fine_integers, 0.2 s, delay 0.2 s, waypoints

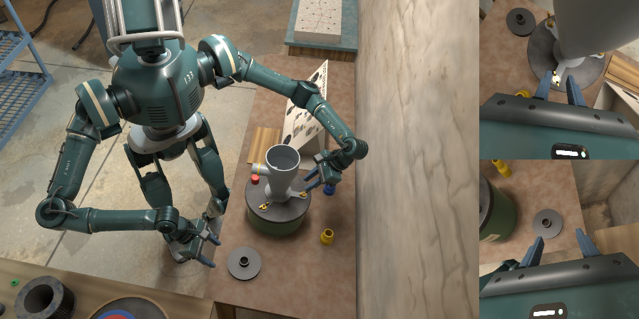R 512 -109 175, 41 40 -82, 72 -70 2, 63. L 493 277 222, -28 -48 -83, -86 51 0, 29. Base. Camera 930 -273 1198, -52 33 -78, 55 84 -1
51206,-10934,17499,-25763,-10936,-8306,6259,49288,27662,22188,12910,-22609,3934,2926,0,0,0

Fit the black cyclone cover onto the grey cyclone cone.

51523,-5362,10915,-24777,-12762,-7384,6259,49279,27673,22125,12985,-22589,3961,2926,-7,-13,1
